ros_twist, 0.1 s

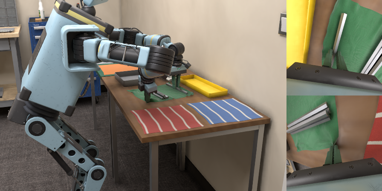R 374 -119 801, 9 37 -93, 19 -92 -35, 2. L 592 28 800, 1 -1 -100, -98 -22 -1, 14. Base. Camera -106 -1612 1381, 28 90 -34, 95 -30 -1

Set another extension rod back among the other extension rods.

right_twist: {linear: {x: 0.000, y: 0.000, z: 0.000}, angular: {x: 0.00, y: 0.00, z: 0.00}}
right_gripper: {position: 0.000}
left_twist: {linear: {x: 0.000, y: 0.000, z: 0.000}, angular: {x: 0.00, y: 0.00, z: -0.04}}
left_gripper: {position: 0.000}
cmd_vel: {linear: {x: 0.000, y: 0.000}, angular: {z: 0.00}}
